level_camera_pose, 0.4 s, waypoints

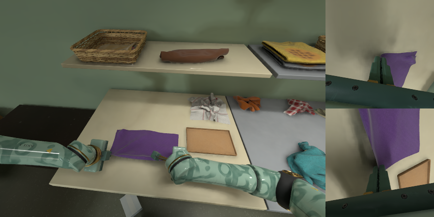R 59 555 221, 3 90 43, 9 -43 90, 2. L -246 556 253, 5 90 44, 10 -44 89, 2. Base. Head 6 46. Camera 1404, 0 72 70, 100 0 0
R515639305503590543509457590002 L438639313505590544510456589002 B500500500 E500500

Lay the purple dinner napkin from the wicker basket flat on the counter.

R514641300504589545509455589002 L438642308505589546509454588004
